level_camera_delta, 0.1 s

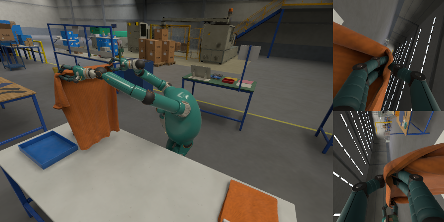R -418 242 1209, -100 5 1, 5 100 0, 0, tips 0 -3 141, 12 4 143, -12 6 145. L -597 244 909, -100 5 2, -5 -94 -34, 0, tips 0 5 142, 12 -7 145, -12 -6 144. Base. Camera 909, 2 45 89, 100 -5 0

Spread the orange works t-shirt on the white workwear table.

R501501496500501499500t500520488i500484492m500482490 L497502499500500500500t500479487i500519491m500517491 B500500500
